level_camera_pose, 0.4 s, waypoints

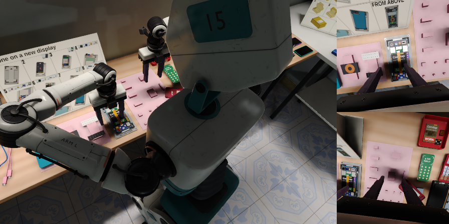R 14 739 726, 0 100 0, 85 0 53, 62. L -148 793 519, 0 100 0, 85 0 53, 80. Base. Camera 1665, 10 81 58, 99 -12 0
R504685431500600500585500553062 L463698380500600500585500553080 B500500500

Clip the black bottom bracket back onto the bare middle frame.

L450701364500600500585500553080
